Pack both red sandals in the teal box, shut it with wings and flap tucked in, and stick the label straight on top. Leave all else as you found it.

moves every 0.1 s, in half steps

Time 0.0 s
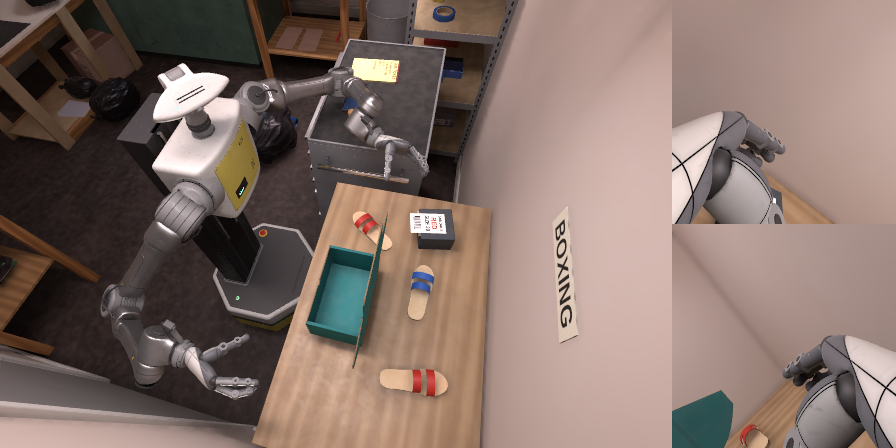C558 R433720289593524529533487406104t509490633i525612635m507613635r489613631e316755341 L542712422515527405401495483104t509510633i525388635m506387635r489387631e493720548

R499498502 L499498502
R499496502 L499496502
R499490502e501490498 L499490502e500492500
R497480503e500482500 L497480503e500482500
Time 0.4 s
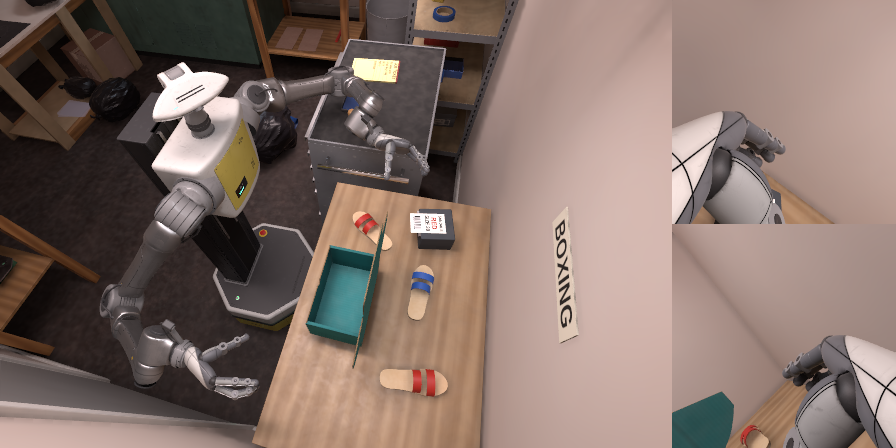C558 R433719289592524529533488406104t509490633i525612635m507613635r489613631e316755341 L542710422515527405401495483104t509510633i525388635m506387635r489387631e493719548

R497470503e502472501 L497470503e500472500
R497462503e501464498 L497464503e500464500
R499454502e500458497 L499456502e501458498
R499448502e498452493 L499448502e501454498
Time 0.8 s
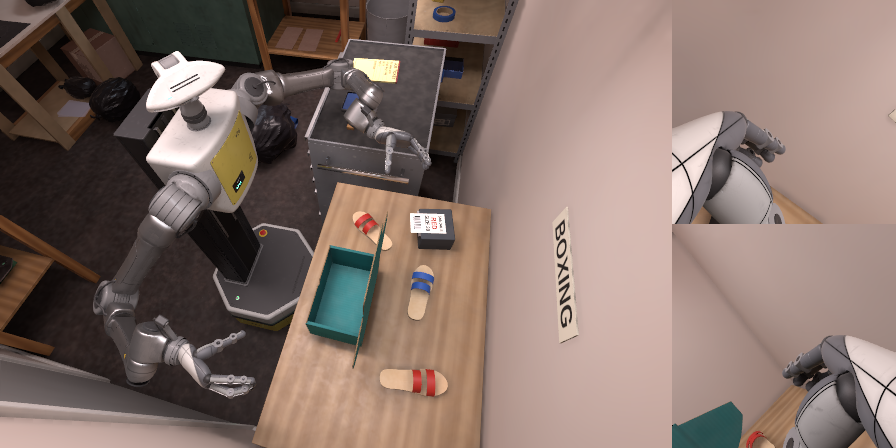C558 R433710289593524529533487406104t509490633i525612635m507613635r489613631e316747341 L542702422515527405401495483104t509510633i525388635m506387635r489387631e493712548

R499448502e498452493 L499446502e501452498
R499454502e500458497 L497454503e501456498
R497458503e501460498 L497458503e500460500
R497458503e501460498 L499458502e500462500
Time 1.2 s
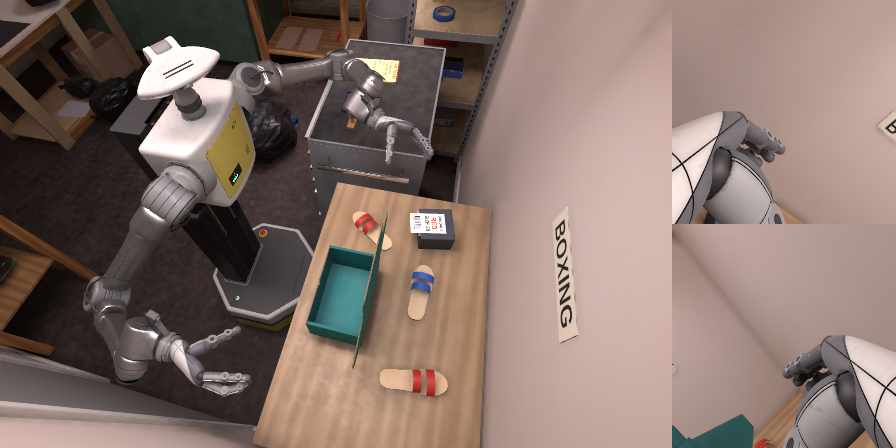C558 R433700289592524529533488406104t509490633i525612635m507613635r489613631e316737340 L542692422515527405401495483104t509510633i525388635m506387635r489387631e493702548

R499456502e501458498 L499456502e501460498
R499454502e501456498 L499456502e500458500
R499454502e501456498 L497456503e500456500
R497458503e502460501 L497458503e500458500
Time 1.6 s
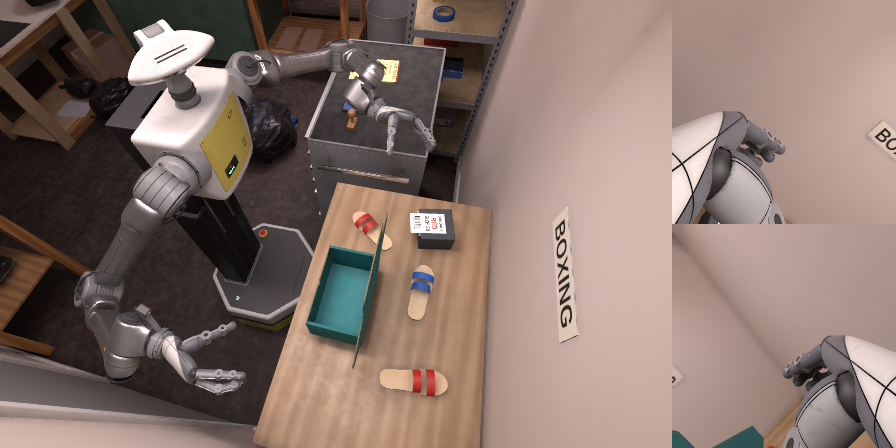C558 R433691289592524529533487406104t509490633i525612635m507613635r489613631e316728340 L542682422515527405401495483104t509510633i525388635m506387635r489387631e493693547

R497458503e500460500 L497456503e500458500
R499458502e501460498 L499458502e501460498
R499456502e500458497 L499456502e501460498
R499458502e500460500 L499460502e500462500
